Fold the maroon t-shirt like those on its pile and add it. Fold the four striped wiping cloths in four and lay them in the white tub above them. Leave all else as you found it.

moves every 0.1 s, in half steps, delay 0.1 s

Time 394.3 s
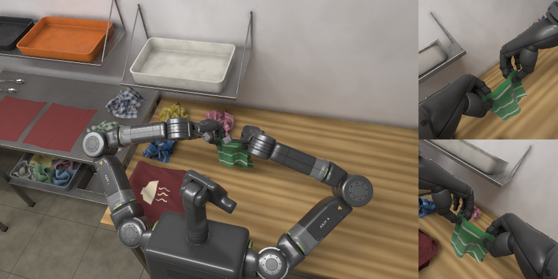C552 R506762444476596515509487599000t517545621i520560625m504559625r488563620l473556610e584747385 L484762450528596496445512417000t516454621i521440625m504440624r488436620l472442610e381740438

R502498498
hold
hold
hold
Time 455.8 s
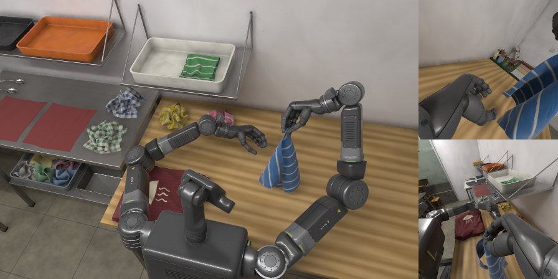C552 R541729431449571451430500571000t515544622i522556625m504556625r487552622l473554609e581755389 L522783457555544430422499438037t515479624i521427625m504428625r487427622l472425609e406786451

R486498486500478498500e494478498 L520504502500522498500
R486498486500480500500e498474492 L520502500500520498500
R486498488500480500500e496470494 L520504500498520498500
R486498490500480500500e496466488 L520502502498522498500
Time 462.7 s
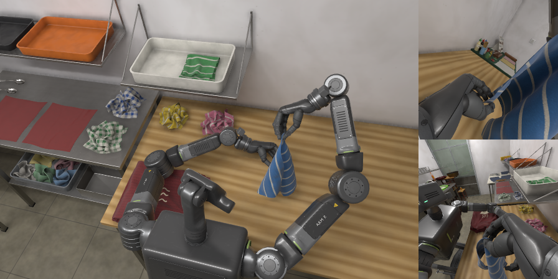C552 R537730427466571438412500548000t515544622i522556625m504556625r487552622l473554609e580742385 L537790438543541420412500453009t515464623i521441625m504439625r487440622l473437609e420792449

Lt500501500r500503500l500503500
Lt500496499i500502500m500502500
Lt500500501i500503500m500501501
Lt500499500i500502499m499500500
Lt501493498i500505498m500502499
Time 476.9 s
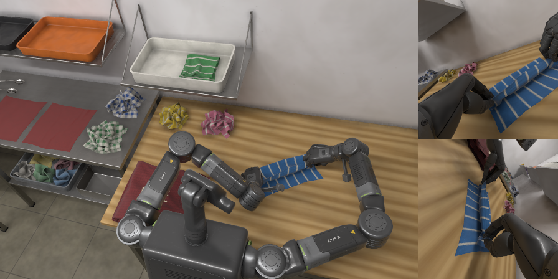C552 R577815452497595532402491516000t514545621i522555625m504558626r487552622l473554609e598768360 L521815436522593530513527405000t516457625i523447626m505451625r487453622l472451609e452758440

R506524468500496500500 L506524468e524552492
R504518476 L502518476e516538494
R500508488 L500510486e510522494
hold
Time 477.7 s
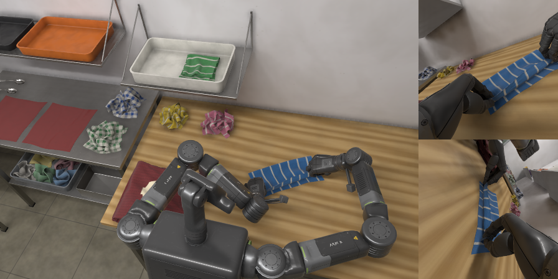C552 R579820447496595532401491513000t514545621i522555625m504558626r487552622l473554609e599769356 L523820430522593529513527405000t516457625i523447626m505451625r487453622l472451609e456766439

R504498498t501496502i499500500m500499499r500506500l500506500 L498496494494504498500t500497497i498502498m500496499r500492500l500494501e494516506
R504498498t501489503i499504501m500501499r500508500l499508500 L498498494494504498500t499501499i499501499m500497500r500494500
R506496496t501486502i499508500m500504499r500508500l499509500 L498498492494504500500t500508500i500496499m500491501r500490500l500493500
R504494492t501491502i500504501m500502500r500504500l500503500 L500496490494504500500t500505501i500498499m500495501r500497500
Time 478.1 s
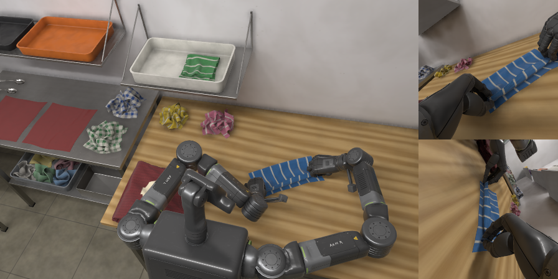C552 R580820447496595532401491514008t515536624i521559625m504560625r487559622l472561609e599770355 L523820429523594525511523403000t515460624i521446626m504446625r487446622l472445610e454768440

R504496490t500492501i500506500m500505500r500506500l501506500 L500496488494502498500t500510500i499492499m500492500r500493500l500492500
R504496490t500497500i500502500m500502500r500503500l501503500 L500498490494502498500t500503500i500497500m500498500r500498500l500496500
R504498490t500495500i500505500m500505500r500506500l500506500 L500500490494502500500t500506500i500493500m500494500r500493500l500494500
R504496490t500499500i500501500m500501500r500501500l500501500 L500498490494504500500t500502500i500498500m500498500r500496500
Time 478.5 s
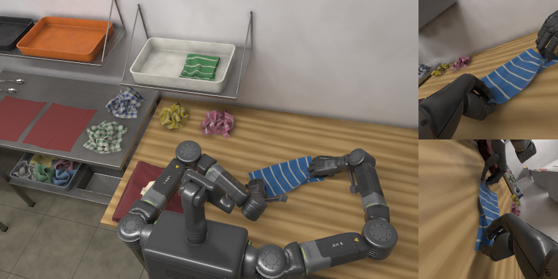C552 R582820445496595532401491513020t515529624i521564625m504564625r487564622l472567609e599770354 L523820427524595521509519402012t515467624i521440625m504440626r487440622l472439610e454769441

R504496490t500495500i500505500m500505500r500505500l500505500 L500498488494504500500t500507500i500493500m500493500r500492500l501492500
R506494490t500498500i500502500m500502500r500502500l500502500 L498496488494504498500t500502500i500498500m500498500r500498500l500497500
R508484490498506500500t500496500i500505500m500505500r500505500l500505500 L500486488494510498500t500506500i500494500m500494500r500494500l500493500
R510472488496514500500t500499500i500501500m500502500r500502500l500501500 L500476488494516500500t500502500i500498500m500498500r500498500l500498500
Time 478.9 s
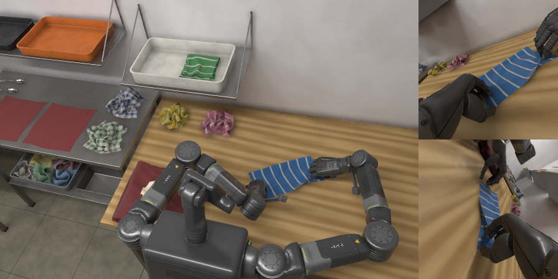C552 R583819443496595532401491515027t515526625i521568626m504568625r487569622l472571609e600770352 L524819425525596516506515401023t515472624i521434625m504434626r487434622l472432610e453769441

R510462488494524502500t500495500i500504500m500504500r500504500l500504500 L500466488494522500500t500507500i500493500m500493500r500493500l500493500
R508462490494532504500t500498500i500501500m500501500r500501500l500501500 L500464490494526500500t500502500i500499500m500498500r500498500l500498500
R504466494492538506500t500496500i500504500m500503500r500503500l500504500 L500466496494526500500t500505500i500495500m500495500r500495500l500495500
R500472498492540506500t500498500i500502500l500502500 L498472500496524500500t500502500i500498500m500499500r500498500l500498499
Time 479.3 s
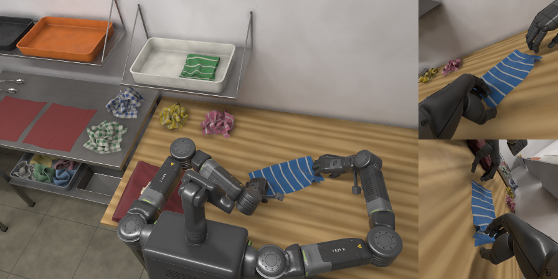C552 R585813441500596528407490534034t515522624i521571626m504571625r487572622l472574610e600768347 L525813423526596508490511401032t515477624i521430625m504429626r487429622l472427610e448766444

R498478500492540508500t500497500i500503500m500503500r500503500l500503500e500490474 L498478504498522500500t500504500i500496500m500496500r500496500l500496499
R496480500494538508500 L498480506500520498500t500502500i500498500m500498500r500499500l500498500
R494480500494540508500t500498500i500502500m500502500r500502500l500502500 L498480508500520498500t500503500i500498500m500497500r500498500l500497500
R492484502492540508500t500498500m500502500l500502500 L496482510498520500500i500498500r500498500
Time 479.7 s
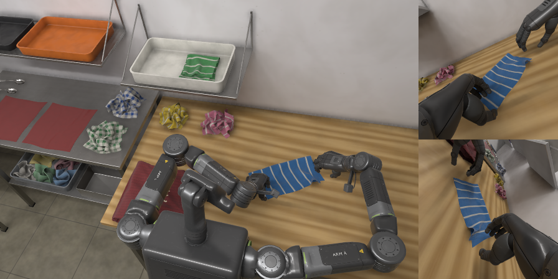C552 R585809441502597522420488558039t515520624i521574626m504574625r487575622l472577610e600767342 L525809424528596503475510404039t515480624i521426625m504426626r487426622l472423609e442764446

R490484504492540508500i500502500m500502500r500502500 L496482514498520500500t500503500i500498500m500498500l500498500
R488484504494538508500t501498500l500502500 L496484518500520498500i500498500r500498500
R486486504494538508500t501498500i500502500m500502500r500502500 L494486522500518498500m500498500l500498500e462492513
R484486506494540508500t500498500i500502500r500502500l500502500 L492486526500520498500t500502500i500498500m500498500r500498500l500498500
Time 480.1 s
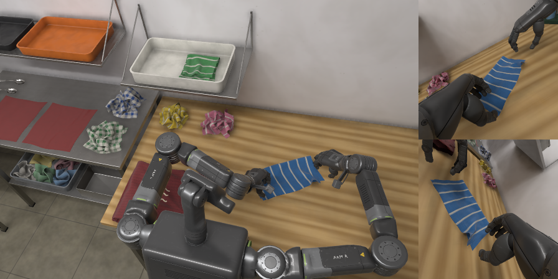C552 R583807442502599517439488578044t515518624i521576626m504576625r487577622l472579610e600766340 L524807427528596498463509408044t515483624i521424625m504424626r487423622l472421609e435763449

R480490508492540508500t500498500m500502500e500490498 L492488530500520500500
R478490510494540508500t500498500i500502500m500502500r500502500l500502500e500484502 L492490534498520500500t501502500i500498500m500498500r500498500l500498500
R472492510494540508500t500498500 L489492540498520500500
R472494512492538508500r500502500l500502500 L489496546498518498500t500502500r500498500
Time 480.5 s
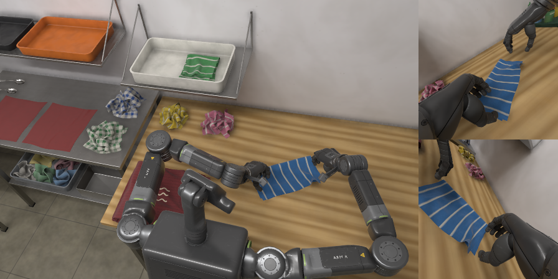C552 R580805444500599512463489592048t515516624i521578626m504579625r487579622l472581610e600764340 L523805434527596494450508414048t515484624i521422625m504421626r487421622l472419609e426763451

R474494512494532506500i500501500 L489494542500516498500i500499500
R478496508496524504500t500499500 L492496532500512498500t500501500
R486496502498514502500 L494496518
hold
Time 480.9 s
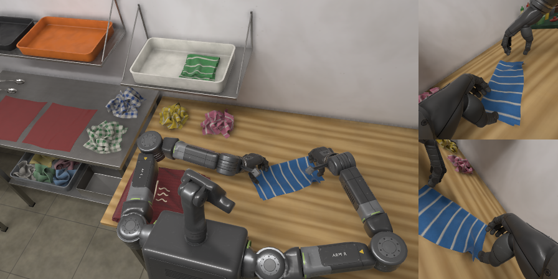C552 R576805446499600508480492598049t515515624i521579626m504579625r487580622l472582610e600763342 L521805441527596491443509418050t515486624i521421625m504421626r487420622l472419609e419765452

hold
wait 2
R496498500
L498500498
hold
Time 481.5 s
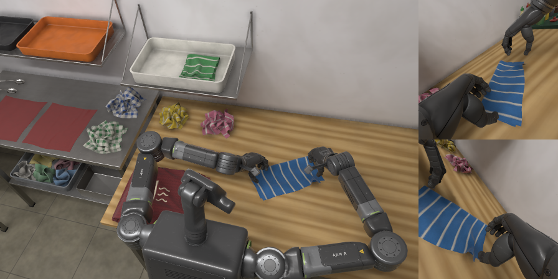C552 R575805446499600508480492598050t515514624i521579626m504579625r487580622l472582610e600763342 L521805441528596491443509418050t515486624i521421625m504421626r487420622l472419609e419765452

hold
hold
R488498496500508502500m500501500 L506498508500506500500l500499500
R478498494502516504500t500499500i500501500r500501500l500501500 L516498520500514502500t500501500i500499500m500498499r500499500
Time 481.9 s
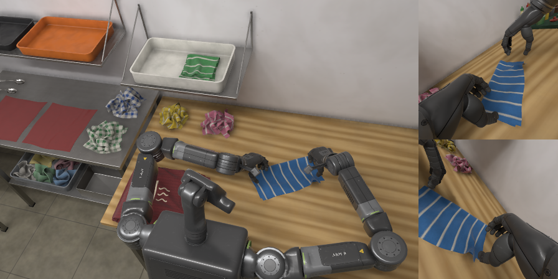C552 R575805445498600508482492598050t515514624i521579626m504579625r487580622l472582610e600763342 L522805441527596491442509419050t515486624i521421625m504421626r487420622l472418609e419765452

R468498492502526506500m500501500 L528500532500522502500l500499500
R460498489502534506500t500498500i500502500m500502500r500502500l501502500 L533500538500526500500t500502500i500498500m500498500r500498500l500498500e510504498
R456500487502540508500 L535500543500530500500
R458502487504540508500t500498500i500502500m500502500 L533500540500530500500t500502500i500498500m500499500
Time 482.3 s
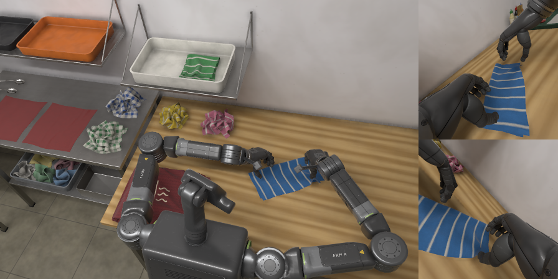C552 R568805444496599510503490599053t515513624i521581626m504581625r487582622l473584610e600762342 L528805448524596486429507430053t515487624i521419625m504419625r487418622l472416609e420766452

R460504487504540508500 L531502536500530500500
R462504489504540508500t500498500i500502500m500501500r500502500l500501500 L532504534502530500500t500502500i500498500m500499500r501498500l500499500
R464504491502540508500i500501500m500501500 L530504532502530500500m500499500
R466504494502540508500i500502500m500502500l500502500 L528504528500532500500t500502500m500498500l500498500
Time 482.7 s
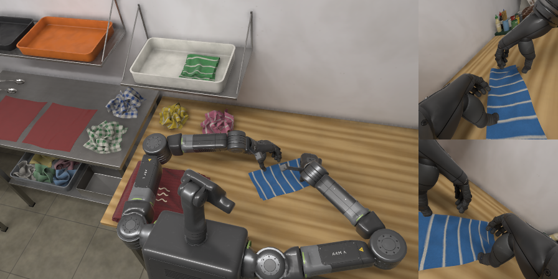C552 R561807442494599514530489595056t515511624i521583626m504582625r487583622l473585610e600762345 L534807455520596482416507446056t515489624i521417625m504418625r488417622l472415609e425769451

R470506494504540510500i500501500 L524506524500532500500i500499500r500499500
R472508494504540510500t500498500i500502500r500501500e493484538 L522508522500532500500i500498500m500498500r500499500
R474508494504540508500i500501500m500501500e491484542 L520508520502530500500t500501500
R476508496502540508500i500501500m500501500r500502500l500501500 L520510516502530500500t500502500r500498500l500499500
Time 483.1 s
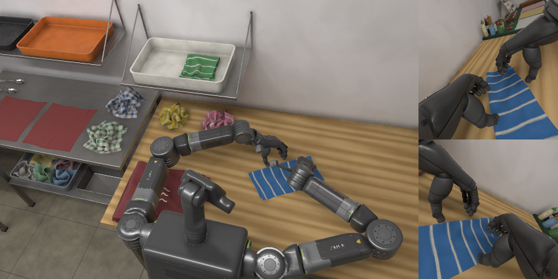C552 R556808441492598518555489582059t515510625i521584626m504584625r487584622l473586610e598759352 L539808460515596477407506465059t515490624i521416625m504416625r488416622l472414609e432773450

R478512496502540508500i500501500m500501500 L518512512502530500500m500499500
R480512496502540508500t500498500m500502500r501502500l500502500 L516512510500530500500i500499500m500498500r500498500l500498500
R482512496504540508500i500501500 L512512508500530500500e548502483
R486512498504540508500i500502500m500502500 L510512506502530500500t500501500i500498500r500499500e550490481
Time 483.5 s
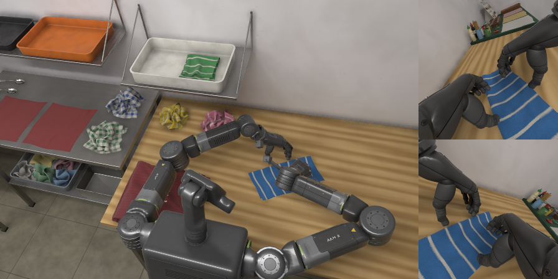C552 R552811440492597522576492564062t515508625i521585626m504586625r488586622l472589609e596758362 L543811462510596475401506485062t515492624i521415625m504414625r488414622l472411609e441776447

R488514498502538508500r500501500 L508514504502530502500e550488477
R490516500502534506500 L506516500502528500500t500501500e550492477
R492526502500522504500 L504524496500518500500e534504482
R496532504 L502530492
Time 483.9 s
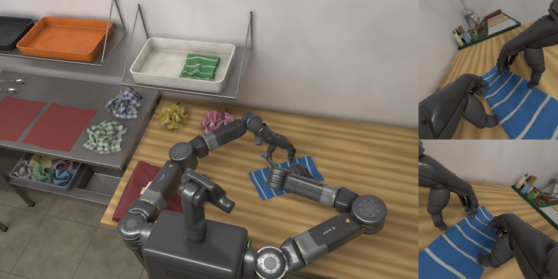C552 R551815441493597525589494545064t515508625i521587626m504587625r488587622l473589609e593758370 L544815463505596474400505503064t515492624i521414625m504414625r488413622l472411609e449775443

R496538502 L498538490
R498532502 L498534494
R498526502 L496526496
R498518500 L498518496
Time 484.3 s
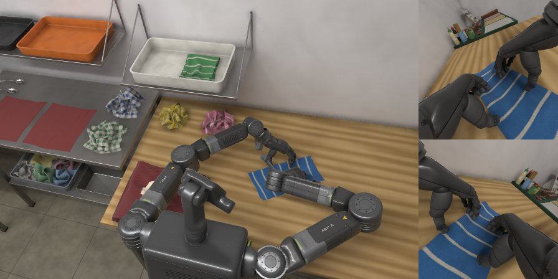C552 R550822441493597525589495545064t515507625i521587626m504587625r488587622l473589609e593761372 L545822462504596474400505503064t515492624i521414625m504414625r488413622l472411609e449779443

R498510498 L498510498
R498508498t501502500i500498500m500497500r500498500l500499500 L498508498t500498500i500502500m500502500r500502500l501502500
Rt500505500m500498500r500494500l500495500 Lt501494500i500504500r500506500l501506500
R498508500t501513500i500494500m500496500l500495500 Lt501487500i499507500m500503500
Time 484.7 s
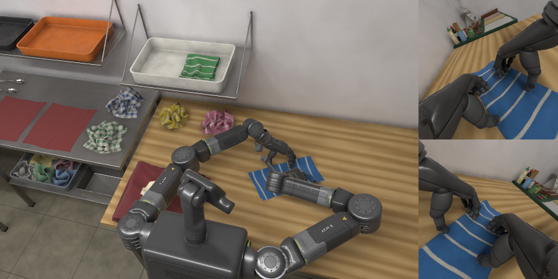C552 R550823441493597525589495545062t515508624i521585626m504585625r488586622l473586610e593762372 L545823462504597474400505503062t515492624i521415625m504415625r488415622l473414609e450779442

Rt501522498i500490499m500494499r500495500l500496500 L498508498500500498500t501479498i499511499m500505499r500505500l500504500
R498508498502502498500t501523497i500489499m500493499r500495500l500497500 Lt501477497i499511499m500507499r500505500l499503500
Ri500491499m500492499r500492500l500494500 Lt500485498m500507500r500507500l500506500
Rt500505499i500494500m500492500r499490500l500491500 L496506500t500496499i500505500m500507500r499510500l500508500
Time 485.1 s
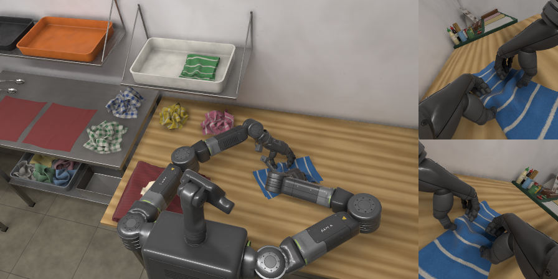C552 R551823442494596526589493544031t516530622i521574625m504579624r488581621l473581610e593762373 L545823462505597474400506503031t516470622i520427624m504422624r488420621l472420609e449780443

Rt499498501r499489500l500492500 Lt499502501m500506500r499510500l500508500
R496506496t499496501m500496500r499499500l500494500 Lt499504501m500504500r499510500l500506500
Rt499496501m500497500r499500500l500495500 Lt499504501r499500500l500504500
R496506496498500502500t500497501r499500500 Lm500501501r499500500l500504500
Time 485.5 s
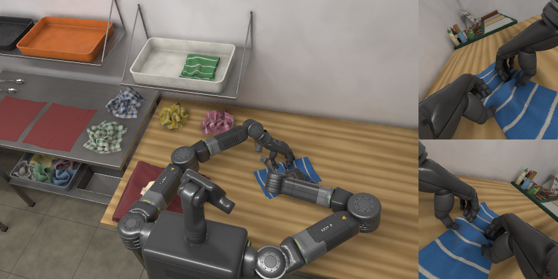C552 R551823442495596526589493544028t515529623i521570625m504573625r488576621l473572610e593762373 L545823461506597475400507504029t515473623i520430624m504427625r488427621l473429609e449780443

Rt500496501i500501500r499501501 Lt500503501i501500501
Rt500496501m500499500 Lt500504501i501499501l500501500
Rt499493501i500504500m500502500r499502501l500505500 Lt500507501i500496501m500498500r500498500l500495500
Rt499491501i500505500m500503500r499501500l500508500 L494506502500500500500t500508501i500495500m500497500l500492500
R498506496500500500500t499491501l500509500 Lt499508501i500495500m500496500r500497500l500491500
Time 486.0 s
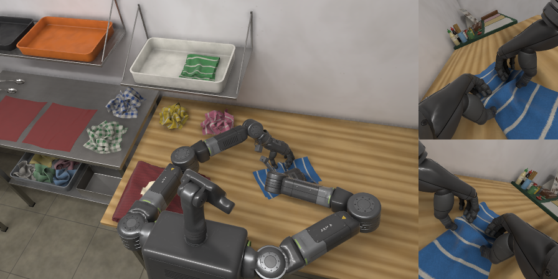C552 R550823442495596526589493544033t516526623i521573625m504574625r488577621l472572610e593762373 L545823461506596474400507504033t516475624i521428626m504426625r488425621l472428609e449780443

Rt499493501i500500501m500500501r499498500l500503499 Lt499506501i500499500m499500500r500501501l500497500
Rr499497501 L496506500500498500500t498506501i500501500
R496506496500500498500t499498501i500496500m500496500r500496501l500497500 Lt498503501i500504500m500504500r500504500l500503500
Rt499505500m500499500r500494500l500495500e498496504 L494506502500500498500t499496500m500501500r500506500l500505500
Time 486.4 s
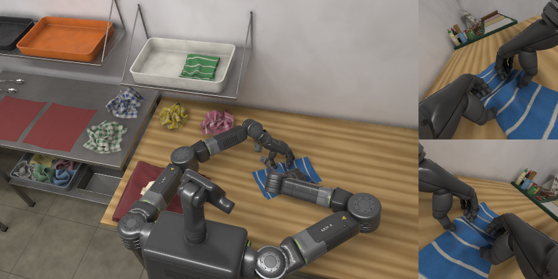C552 R551823442495596527589493544037t516523624i521574626m504574625r488576621l472577609e593762373 L545823462507596474400508503037t516477624i521425625m504425625r488425622l472423609e448780443

Rt500514497i500494498m500497499r500494500l500495500 Lt500488498i500506499m500502500
R498508496500500498500t501521495i500490498m500495499r500495500l500496500 L494506502500500498500t500480495i500509498m500504499r500504500l500504500
Rr500495500l500497500 L498506500500500496500t500481495i500510498m500506499r500504500l500503500
R496506496500500498500t501511497i500493499m500495499r500495500l500497500 L496506500t500487496i500508498m500506499r499505500l500504500
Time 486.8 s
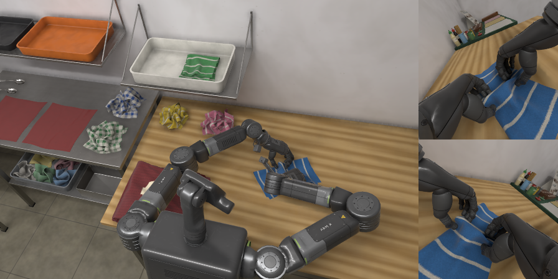C552 R551823441497596528589490544014t517539621i521566624m504570624r488571621l472572609e592762374 L545823462508596475400509504016t516462621i521434624m504429625r488429621l472428609e447781443

R496506496500500498500t500506498i500495499m500495499r499498500l500495500 L494504500498498498500t500493498i500506499m500506499r499505500l500504500
R496506496500500498500t500504499i499495499m500495499r499498500 L494504502498498498500t500496499i500505499m500505499r499506500l500504500
R496506494500500498500t500504499l500496500 Lt500496499r500506500l500504500
R496504494500500498500i500496499m500497500 L494506502500500498500t500495499i499505499m500503500r500506500
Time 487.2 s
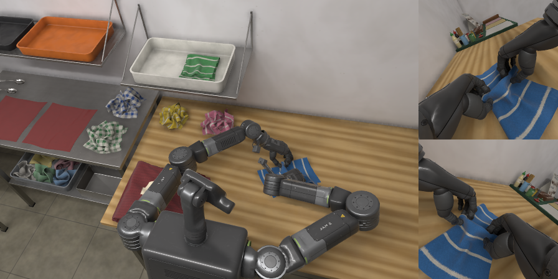C552 R551823441499596528589488544003t517545619i521561623m504564623r488570621l472567609e592762375 L545823462511596474401512504002t517455619i521439623m504436624r488432622l472433609e446782444

Rt500505499i500495499m500497500l500498500 Li499506499r500506500l500503500e494498506
R498504496500500500500i500494499l500498500 Lt500495498m500503500
Rt500505498m500497499r500498500l500498500 L494506502498498502500r500507499l500503500
R498504496t500506498i500493498m500496499l500498500 L494506502t501494498i500507498m500503500
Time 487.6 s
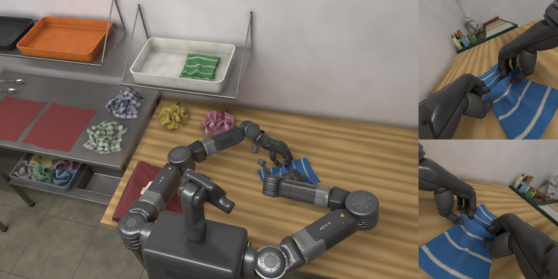C552 R550823441500596529588486545001t517546620i521561624m504563624r488570621l472564609e592762375 L545823462512596475401514504001t516454620i521439624m504438624r488434623l472437609e445781445

Rl500498500 Lt501493498i500508498
Ri500493498 Lt501492497m500503499l500501500
Rt500507497i499492498m500496499 Lt501491497i500509498r500506499l500501500
Rl500499500 Li500509497m500503499l500502500
hold
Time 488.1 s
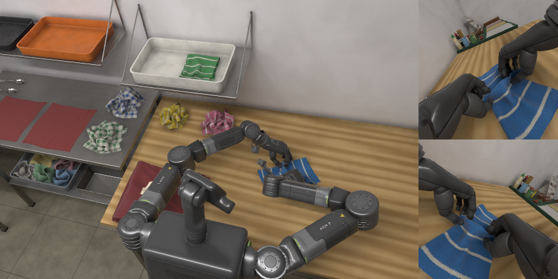C552 R551823441500596529589486545001t517546620i521561624m504562624r488569621l472561609e592762375 L545823462512596474401514504000t517454621i521439625m504439624r488439622l472439609e445781445

R498504494t500508497m500496499 L494506502t500490496i499510497m500504499r500504500
Ll500501500
Rr500498500 Lr500504500
Ri500491497m500496499l500499500 Li499511496
Lt501489495m500504498l500501500
hold
R498504496 L494506502
R498494496 L492496502
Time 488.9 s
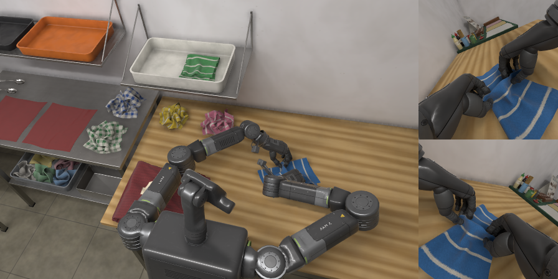C552 R551823441500596529589486545000t517546620i521561625m504561624r488567621l472560609e592762375 L545823462512596474401514504000t516454621i520439625m504440624r488440622l472442609e445781445

R498480496t500509496 L492482502
R498468496498498502500r499499500e502482488 L492470502500498502500m501504499
R498462496m500496499r499499500e500476488 L494462502
R498462496 L494460502500496502500
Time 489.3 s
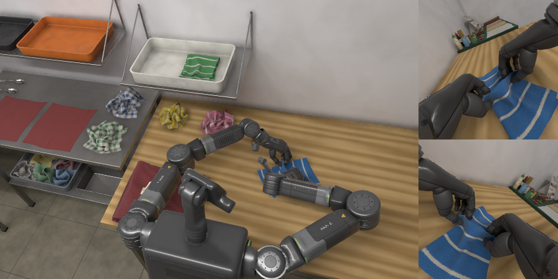C552 R550819441499596528588488546000t517546621i521561625m504560624r487566621l472560609e592759373 L544819462511596474401513503000t517454621i520439625m504441624r488443622l472442609e444779445

R498464496r500498500l501499500 L494462502r500501500
R500476498i500490497 L496476502
L496488504
Rr500499500
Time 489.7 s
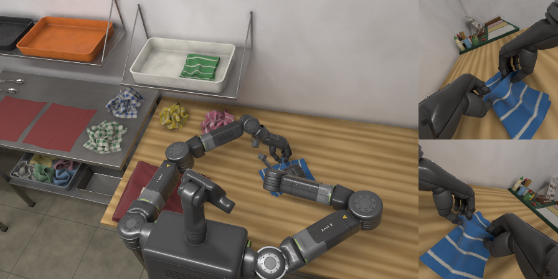C552 R550814441499596528588488546000t518546621i521561625m504560625r487564621l473559609e592757372 L544814462511596474401512502000t517454621i520439625m504441624r488444622l472442609e444776445

R498496496i499490497r500499500
hold
R500490496500498500500t500510496m500496498r500499500 L496490500500498500500i500512496
R504480494500494500500r500499500l500499500 L496478498500494500500
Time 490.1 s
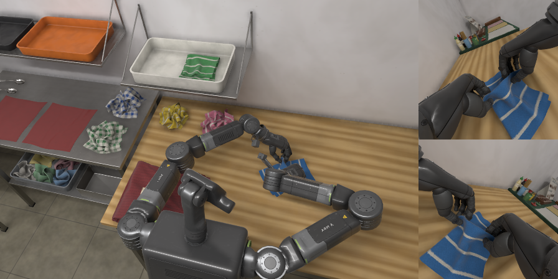C552 R550814441498596528588488546000t518546621i521561625m504560625r487563621l473559609e592757372 L544814462511596474401512502000t517454621i521439625m504441624r488444622l472442609e444776445

R508462492500488500500 L496460494500488500500
R512446490500482500500r500499500 L494444488502482498500
R512436488500478500500r500499500 L492436484502478500500
R506436488500476500500 L490434482500476500500e470448510
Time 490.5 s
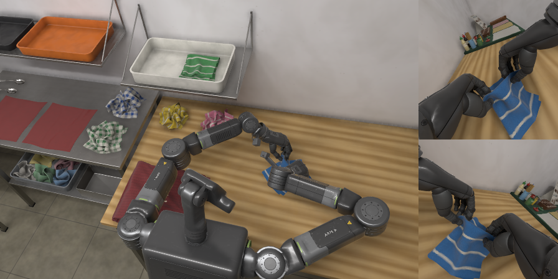C552 R553805440495596528583488555000t518546621i521561625m504560624r487562621l473558609e595756363 L544805460514596476401512492000t517454621i521439625m504440624r488444622l472442609e440770447

R500438488500476500500r500499500 L488436480500476500500e470444508
R496440488500476500500r500499500e507488456 L482440478500474500500e464442505
R492442488500476500500 L476444476500474500500t500494498i499509497m500502499e462444503
R490446486500474498500r500499500 L472446474500474498500t499500501i499505499m500501500e458440499
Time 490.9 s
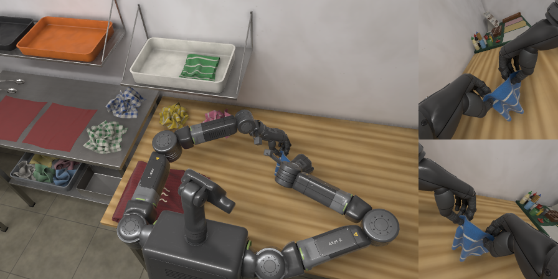C552 R552794438491596527573488568000t517546621i521561625m504560624r487561621l473558609e597753354 L541794456517596479404512475000t517454621i521439625m504440624r488444622l472442609e432759449

R488450486500474500500r500499500 L468450474500476498500
R488452488500476500500 L466452476498476500500t500497499i500507498l500501500
R486456490500476500500r500499500 L462458477498476502500t500493497i500508497m500503499r500501500
R480460494500476500500r500499500 L458458481500476500500t500495498i500507498
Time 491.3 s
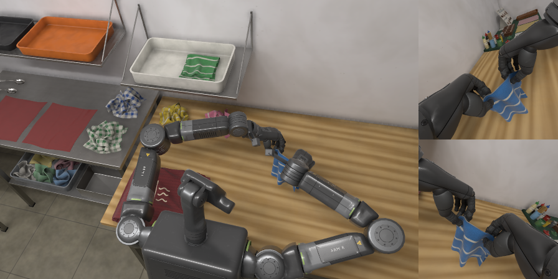C552 R550785435487596524560488579000t518546621i521561625m504560624r488560621l473558609e598753349 L536785451521596481410512459001t516456622i521440625m504440625r488444622l472443609e424747448

R472460498500476500500 L452460483500478500500t500493498i500508498
R462462499500478500500r500499500 L446460485500478500500t501491497i499509497m500503499
R452464501500478500500r500499500 L438464489500476500500t501489495i499510496m500504498l501501500
R446466505500478500500 L434466491500476500500t501486494i499512496m500505498r500501500e442454481
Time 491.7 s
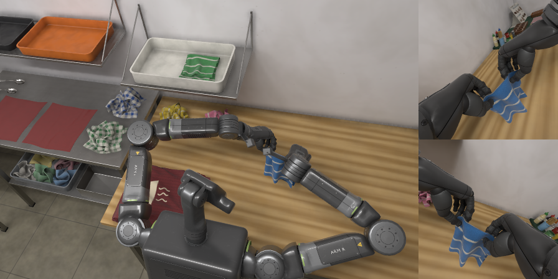C552 R543778435483596522547488588000t518546621i521561625m504560624r488559621l473558609e597751350 L526777448524596485417513445000t516455622i521440626m504441625r488445622l472443609e414738445

R442466507500478500500r500499500 L430468493500478500500
R442468509500478500500r500499500 L430468493500478502500t501486494i499513496l500501500
R442470511500478500500e486472530 L432472495498478502500t501488495i499512496
R444472513500480500500m501496499r500499500 L434472499498480502500t501490496i499511496m500504499
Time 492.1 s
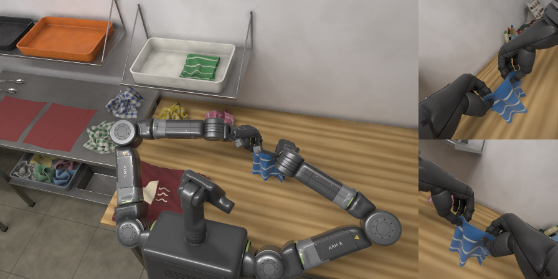C552 R532772437480596519533488594000t518546621i521561625m504559624r488558621l473558609e594746356 L513772447526596489427512433000t516455622i521440626m504441625r488446622l473444609e403731441

R444474513500482500500r500499500 L434472501500484500500t500496499i500507498m500502500
R442474513500486500500t500511496 L434472501500486500500
R442476513500486500500i499489496r500499500 L434474503500486500500t500493497i500509497m500503498e446486477
R440476515500486500500m500496498 L434476503500486500500t500490496i499510496m500504498r500501500l500501500e446490477
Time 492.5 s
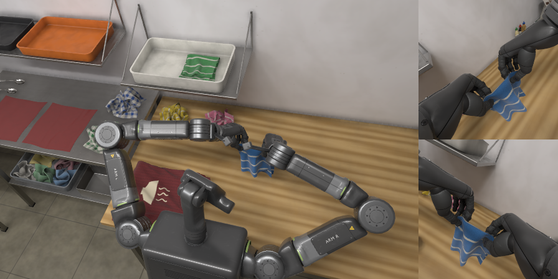C552 R521767440478596517522488597000t518546621i521561625m504559625r488557621l473558609e590740363 L501767448527596492434512425000t516456623i522440626m504441625r488446622l473444609e392729438

R440478517500486500500t499511495i499488496m500495498r500499500l500499500 L434478505500486502500t501488495i499512496
R438478519502486500500r500499500 L432480507500486502500t501486494m500505498
R442482517500488500500e471476538 L438480507500486500500t501485493i499514495
R452486513500490500500i500487496r500499500e476480530 L450486505500490500500
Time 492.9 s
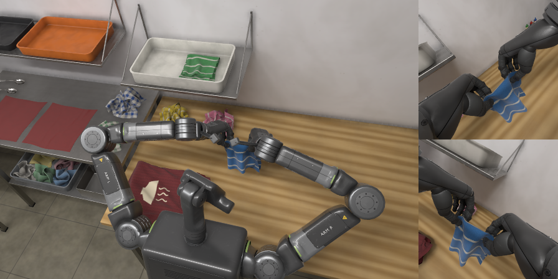C552 R509763443476596515512488599000t518546621i520562625m504559625r488556621l473557609e585736371 L488763449528596494442512419000t516455622i522440626m504442625r488447622l473445609e381729433

R468490510e482484520 L466490504500492500500
Rr500499500 L484494502t501490496i499511496m501504498
R496498500500500502500t499512495 Lt500496499i499508498m501502499
Rr500499500l500499500
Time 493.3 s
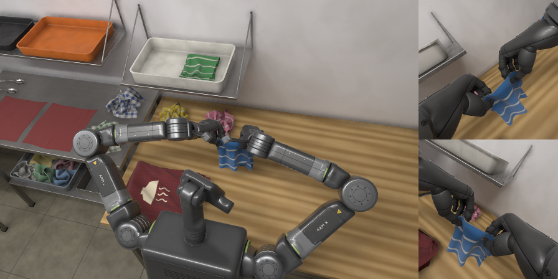C552 R505762444476596514509488599000t518546622i521561626m504559625r488555621l473557609e582733374 L484762450528596495445512417000t516455623i522440626m504442625r488447622l473445609e378729432

L500498498
Rm500495498r500499500
Lm500503499
Rr500499500
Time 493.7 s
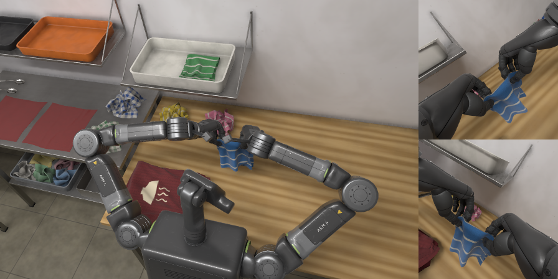C552 R505762444475596514509488599000t518546622i521561626m504559625r488554621l473556609e582734374 L484762450528596495445512417000t516456623i521440626m504442625r488447622l473445609e378729432

R500494498 L498492496
R500484496r500499500e502504508 L498482496e502502508
R500470494502500498500e500500512 L498470496502500500500e504500512
R500460494r500499500e498490508 L498460496e504492510
